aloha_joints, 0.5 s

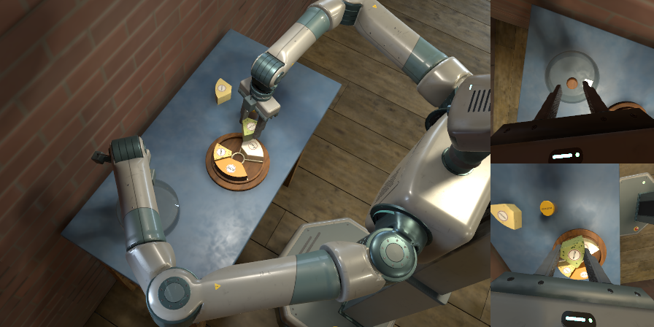R joints 91 21 -93 107 -92 81 14, 553 0 112, 4 11 -99, -95 30 -1, 56. L joints 95 52 -97 90 -87 87 -111, 651 373 133, 0 0 -100, 51 -86 0, 54. Torso joints 721. Camera 233 623 1255, 20 -40 -89, -82 -57 7
[1.661, 0.900, -1.688, 1.574, -1.521, 1.521, -1.940, 0.42, 1.580, 0.367, -1.624, 1.870, -1.613, 1.407, 0.237, 0.43, 0.721]

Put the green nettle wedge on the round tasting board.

[1.670, 0.898, -1.686, 1.574, -1.516, 1.529, -1.939, 0.42, 1.573, 0.213, -1.636, 1.918, -1.615, 1.386, 0.171, 0.41, 0.716]
